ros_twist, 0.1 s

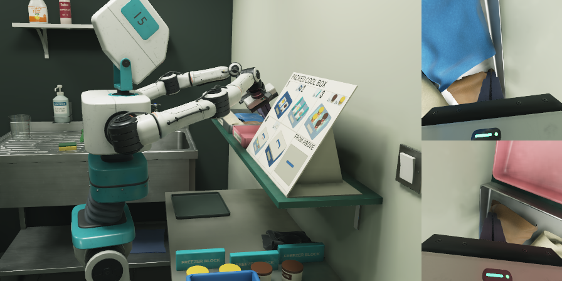R 700 112 355, 57 30 -76, -82 15 -55, 2. L 717 198 352, 47 -37 -80, 82 -16 55, 2. Base. Camera -81 -1372 673, 31 92 -24, 95 -32 1

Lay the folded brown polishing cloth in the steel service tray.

right_twist: {linear: {x: -0.003, y: 0.002, z: 0.007}, angular: {x: -0.01, y: -0.04, z: 0.00}}
right_gripper: {position: 0.010}
left_twist: {linear: {x: -0.002, y: -0.001, z: 0.004}, angular: {x: 0.01, y: 0.03, z: 0.08}}
left_gripper: {position: 0.017}
cmd_vel: {linear: {x: 0.000, y: 0.000}, angular: {z: 0.00}}
